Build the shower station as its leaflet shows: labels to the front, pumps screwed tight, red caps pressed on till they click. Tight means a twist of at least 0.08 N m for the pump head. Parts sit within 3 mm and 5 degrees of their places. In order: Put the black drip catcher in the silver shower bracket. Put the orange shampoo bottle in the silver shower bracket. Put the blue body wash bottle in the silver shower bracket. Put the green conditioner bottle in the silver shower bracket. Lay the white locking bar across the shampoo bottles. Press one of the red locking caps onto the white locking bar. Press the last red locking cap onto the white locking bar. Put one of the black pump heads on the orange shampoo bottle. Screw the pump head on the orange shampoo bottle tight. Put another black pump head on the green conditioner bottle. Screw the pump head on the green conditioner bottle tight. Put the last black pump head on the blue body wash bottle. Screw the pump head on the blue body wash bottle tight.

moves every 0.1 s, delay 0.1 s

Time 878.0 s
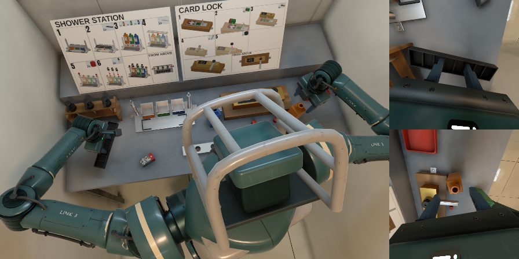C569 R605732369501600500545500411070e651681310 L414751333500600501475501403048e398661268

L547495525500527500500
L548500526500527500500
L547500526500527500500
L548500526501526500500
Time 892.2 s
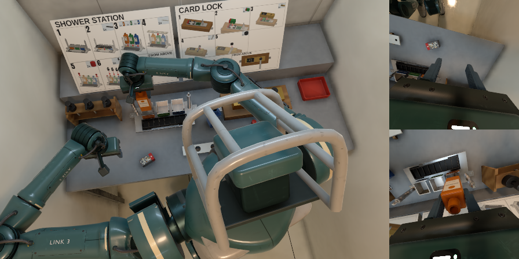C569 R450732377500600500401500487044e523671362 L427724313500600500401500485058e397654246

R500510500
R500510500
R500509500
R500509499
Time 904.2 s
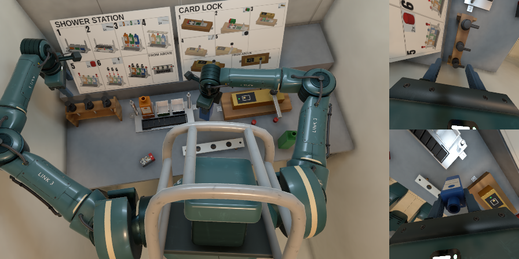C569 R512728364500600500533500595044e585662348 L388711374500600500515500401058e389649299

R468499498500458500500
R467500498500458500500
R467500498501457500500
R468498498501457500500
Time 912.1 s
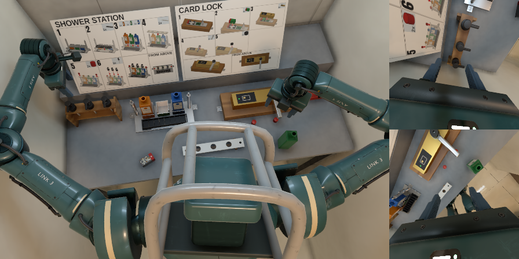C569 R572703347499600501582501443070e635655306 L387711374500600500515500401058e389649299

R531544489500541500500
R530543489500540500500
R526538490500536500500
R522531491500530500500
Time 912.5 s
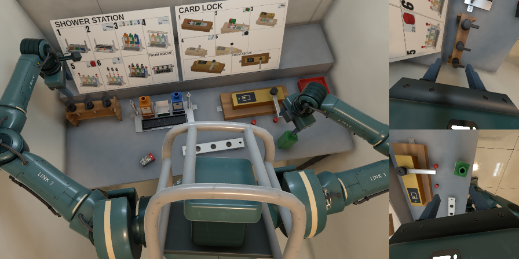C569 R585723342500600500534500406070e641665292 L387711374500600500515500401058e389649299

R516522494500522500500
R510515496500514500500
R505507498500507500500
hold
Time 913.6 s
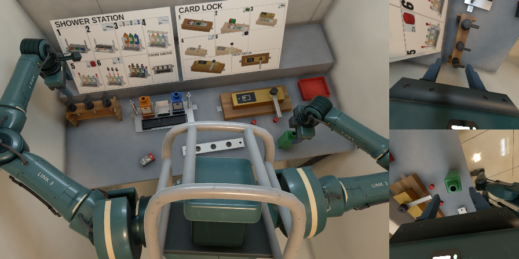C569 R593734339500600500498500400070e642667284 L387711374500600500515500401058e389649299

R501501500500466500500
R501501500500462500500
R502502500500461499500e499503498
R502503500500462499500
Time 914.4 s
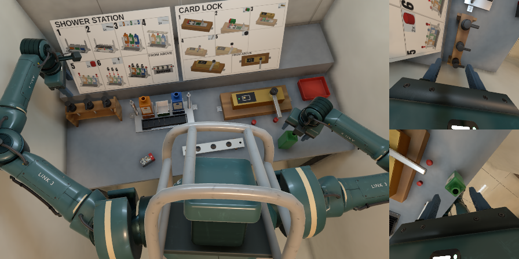C569 R594735339500600500586501448070e643668283 L387711374500600500515500401058e389650299

R501510500500470500500
R500515500500478500500
R500522500500488500500
R500526500
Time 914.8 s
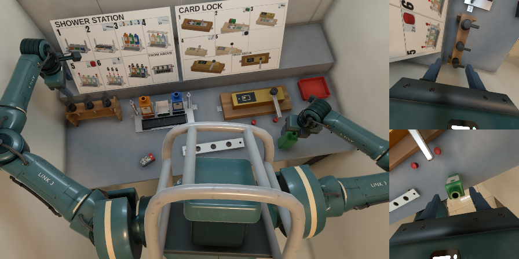C569 R595740339500600500600500492070e642668284 L387711374500600500515500401058e389650299

R500523500
R499517500500500500460
R499509500
hold
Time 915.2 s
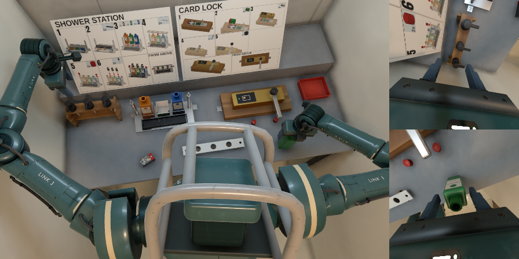C569 R594749339500600500600500495067e642668287 L387711374500600500515500401058e389650299

hold
R500500500
hold
hold
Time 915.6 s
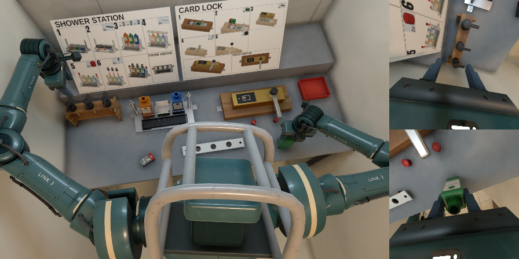C569 R594750339500600500600500495044e642668287 L387711374500600500515500401058e389650299

hold
R499485500500499500500
R496469502500496500500
R484460505500488500500
R471459508500479500500
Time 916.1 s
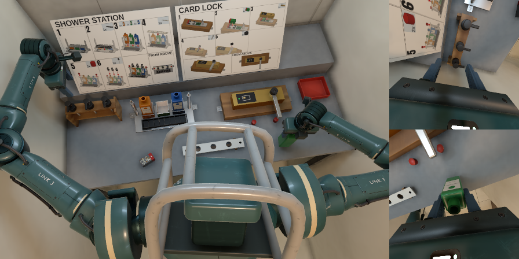C569 R593741339500600501600500500044e642668286 L387711374500600500515500401058e389650299

R462460511500472499500
R459462513500470499500
R459463513500469500500
R458463512499469500500e479483544
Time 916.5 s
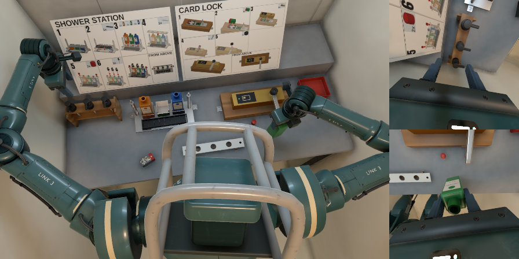C569 R577724344500600501591499541044e639665299 L387711374500600500515500401058e389650299

R456466512499468500500e474480545
R454470514500466500500e471480543
R452476515500464500500
R449482515500462500500
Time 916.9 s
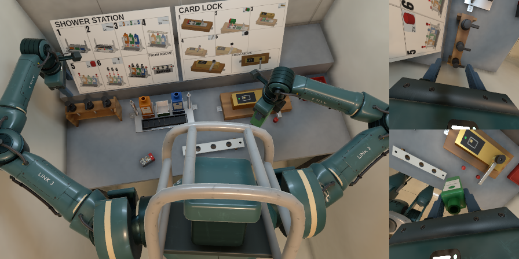C569 R557710350500600500560500580044e628657318 L387711374500600500515500401058e389649299

R447490515500460500500
R446496516500459500500
R445498517500459501500
R445499516500459501500
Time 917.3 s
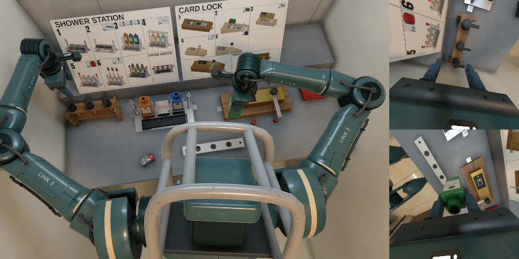C569 R534706357501600500504500600044e609653336 L387711374500600500515500401058e389649299

R445500516500459500500e447498523
R446501517501459500500e448499518
R446501517501459501500e447502514
R446501517500459501500
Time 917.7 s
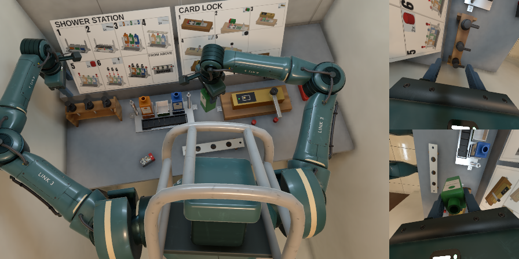C569 R510706364500600500445500584044e586653346 L387711374500600500515500401058e389650299

R446500517500460500500
R446500517501460500500
R446503517501459501500
R448509517501460501500
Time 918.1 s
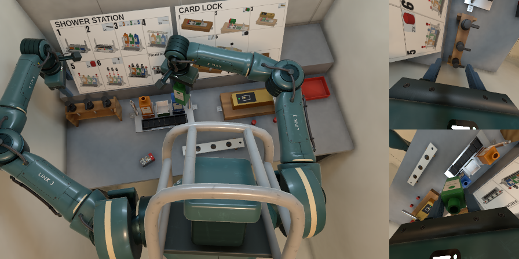C569 R487706372500600499407501536044e561655349 L387711374500600500515500401058e389650299

R455522515501465500500
R464535512501472500500
R478540509501483501500
R491539505501493501500
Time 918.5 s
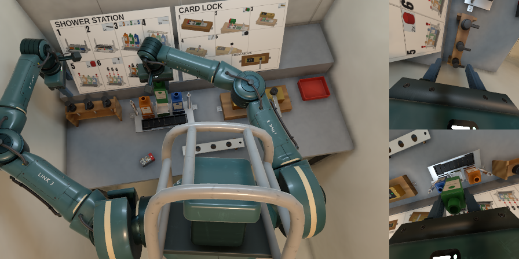C569 R468716377500600499401500489044e537661345 L387711374500600500515500401058e389650299

R499531503
R501520502500500500500
R501510501
hold
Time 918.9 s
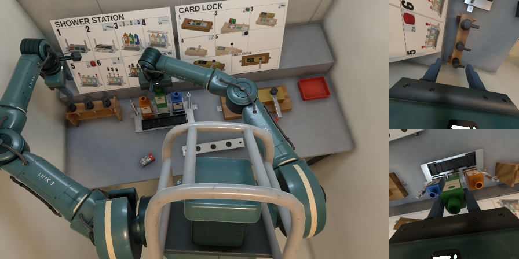C569 R467728378500600500401500486044e534668343 L387711374500600500515500401058e389650299

hold
hold
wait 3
R499505502
R498510503
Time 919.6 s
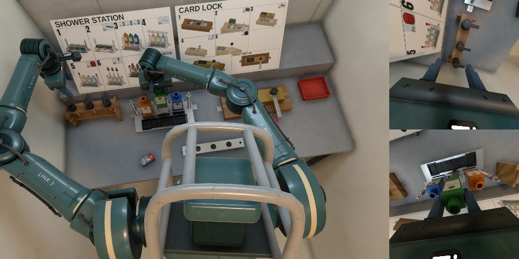C569 R467728378500600500401500486044e534668343 L387711374500600500515500401058e389650299

R498512502
R499511501
R499510500501500500500
R500510500
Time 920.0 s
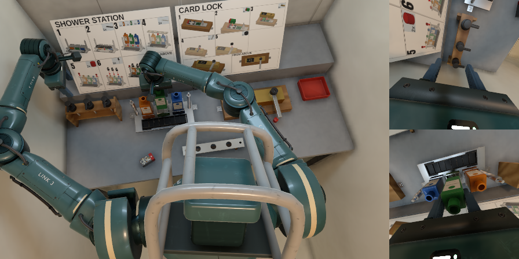C569 R467733379500600500401500486044e532671342 L387711374500600500515500401058e389650299

R500510500
R500509500
R500509500
R500508500
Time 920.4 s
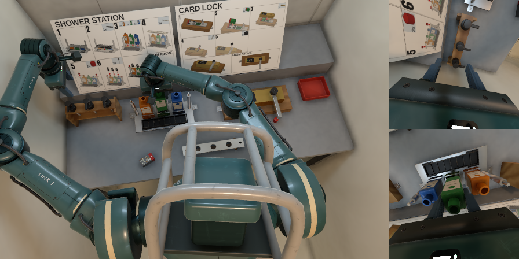C569 R467737379500600501401500486044e532673342 L387711374500600500515500401058e389650299

R500505500
hold
R500500500
hold
R500501500
R500506500
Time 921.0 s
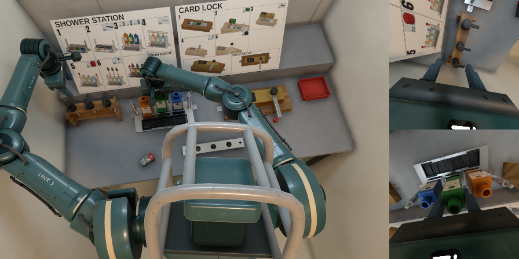C569 R467739379500600501401500486044e531674342 L387711374500600500515500401058e389650299

R500512500
R499515500
R500515500
R500512500
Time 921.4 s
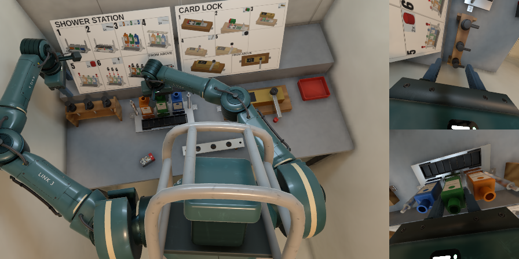C569 R467744379500600500401500486044e530677341 L387711374500600500515500401058e389650299

R500509500
R500505500
hold
hold
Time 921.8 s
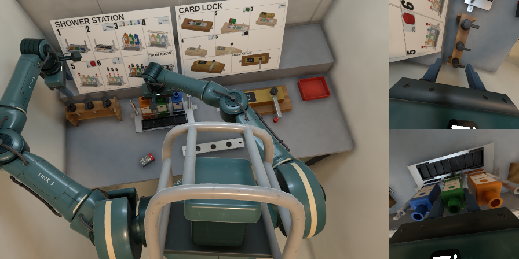C569 R467748379500600501401500486044e530679340 L387711374500600500515500401058e389650299

R500501500500500500510
R500501500500500500507
hold
hold
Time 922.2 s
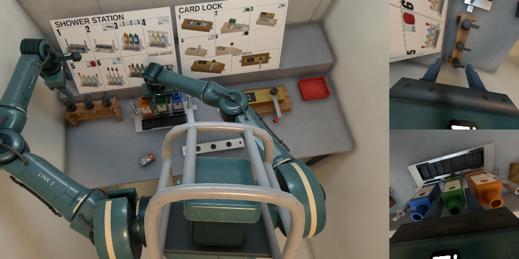C569 R467748379500600500401500486051e530679340 L387711374500600500515500401058e389650299

R500500500
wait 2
R500485500
R500469500500500500507
R501456500500501500500
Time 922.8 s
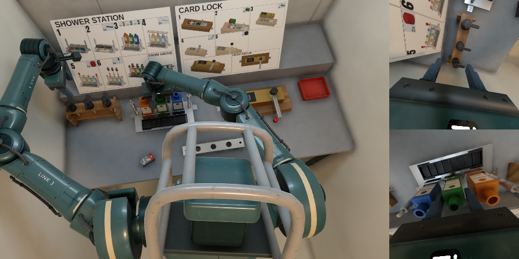C569 R467743379500600501401500486051e530678341 L387711374500600500515500401058e389650299

R503451498500504500500
R506448495500510500500
R511449493499515500500
R516451488499519500500
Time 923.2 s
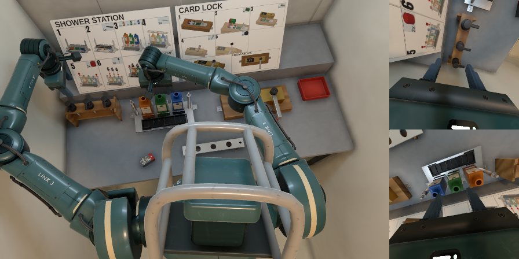C569 R468722377500600501400500496058e535666344 L387711374500600500515500401058e389650299

R520456484500521500500
R528466478500522500500
R535478471499522500500
R540489468499521500500
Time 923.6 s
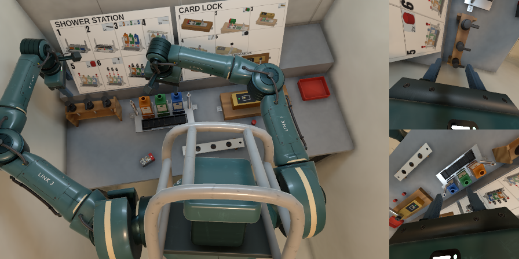C569 R479705369500600501404499528058e548656348 L387711374500600500515500401058e389650299

R541497467499519500500
R541501466499519500500
R541502466499520499500e544494497
R541507467499521499500
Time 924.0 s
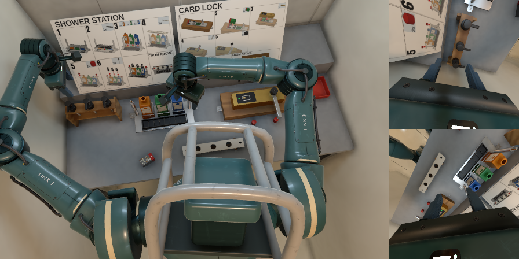C569 R496703354499600501416499554058e569653349 L387711374500600500515500401058e389650299

R539516468499522500500
R533528473499523500500
R525540479499523500500
R516547485498522500500
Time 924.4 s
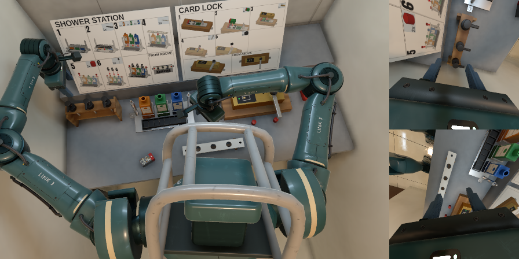C569 R512712342500600501439499579058e585654347 L388711374500600500515500401058e389650299

R510551490499520500500
R508552493499519500500
R507551494500519500500
R506544495500516500500e501523499
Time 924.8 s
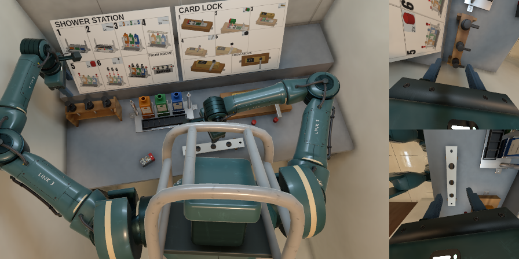C569 R516734337500600499466501594058e589665347 L387711374500600500515500401058e389650299

R505536495500513500500e501517499
R503526497500510501500
R502517498500506501500
R501508499500503500500
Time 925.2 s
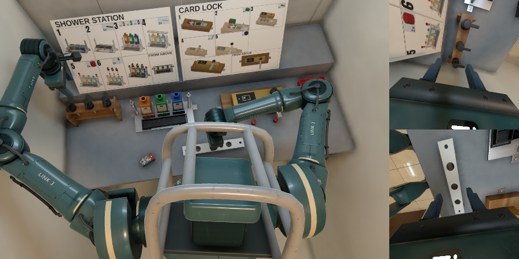C569 R518748336500600500483500599058e590674346 L387711374500600500515500401058e389650299

hold
hold
hold
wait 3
R503515501
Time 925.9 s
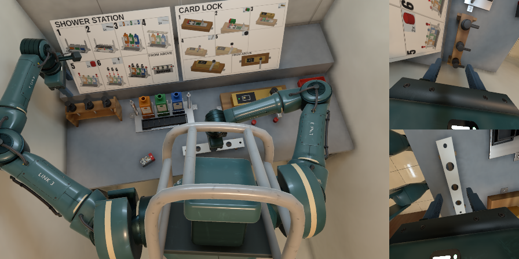C569 R518750335500600500485500599058e590675346 L387711374500600500515500401058e389650299

R506530501
R508536501500501500500
R507534501
R504527500
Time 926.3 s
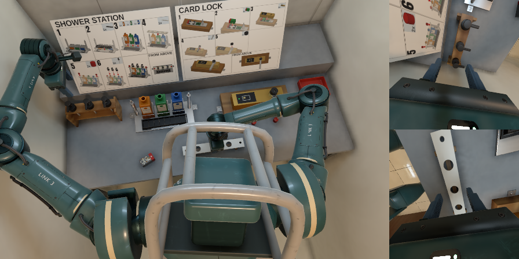C569 R521760336500600500485500599058e590681345 L387711374500600500515500401058e389650299

R501518500
R500509500
hold
hold
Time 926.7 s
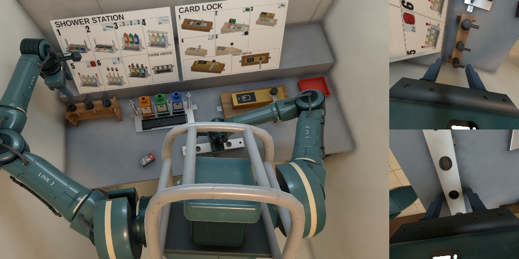C569 R522769336500600500485500599058e590685344 L387711374500600500515500401058e389650299

R500500500500500500470
hold
hold
hold
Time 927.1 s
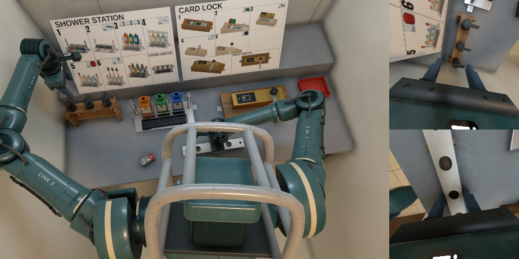C569 R522769336500600500485500599040e590685344 L387711374500600500515500401058e389650299

hold
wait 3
R499486500
R496472502
R487462508e493478507
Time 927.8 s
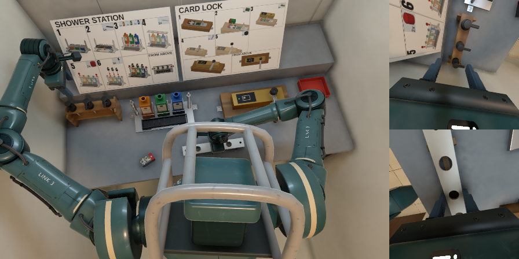C569 R522767336500600500485500599039e590684344 L387711374500600500515500401058e389650299

R477459513e483478509
R470460517e476478510
R467464518
R465465519
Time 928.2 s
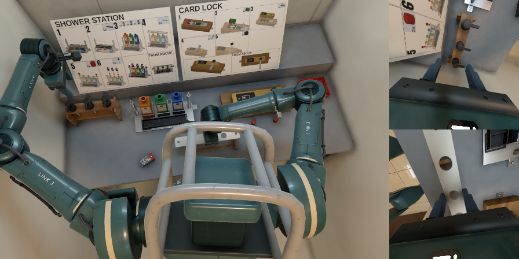C569 R513750341500600500485500599039e584675347 L387711374500600500515500401058e389650299

R464466520
R463470520
R460474522
R458480523
